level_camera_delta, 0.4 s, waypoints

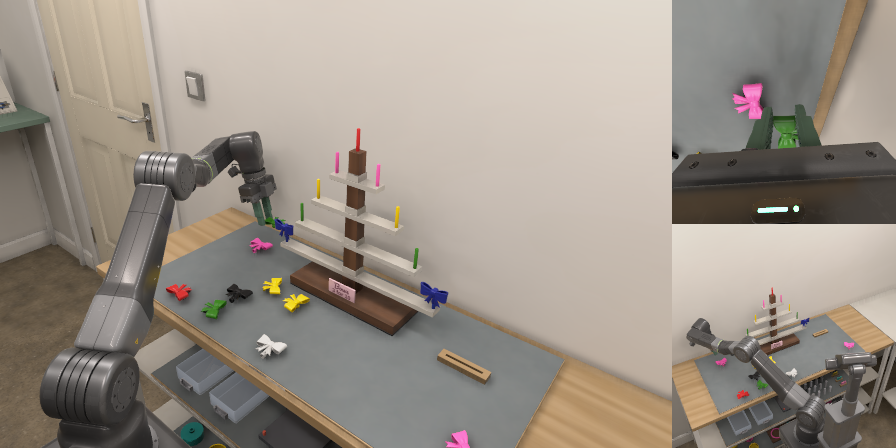R -198 690 1298, 18 98 -9, 50 -2 86, 26. Base. Camera 773, 1 48 88, 100 -2 0

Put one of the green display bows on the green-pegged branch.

R500425455525544538494 B500500500
